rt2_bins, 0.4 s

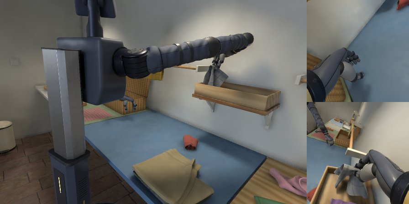R 619 -402 497, -8 29 -95, 52 83 21, 0, tips 15 33 124, 21 47 124, 5 47 125, -13 47 122, -27 49 109. L 531 185 108, 11 -10 -99, -75 65 -15, 36, tips 15 -21 125, 21 -73 125, 4 -72 125, -13 -73 122, -27 -75 109. Base. Camera -486 -649 556, 82 50 -27, 53 -84 5

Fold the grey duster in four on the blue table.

0 126 130 119 130 126 139 255 128 128 128 128 128 128 128 128 128 128 128 128 128 128 128 128 128 128 128 128 128 159 128 128 128 128 128 128 128 128 128 128 128 128 128 128 128 128 128 128
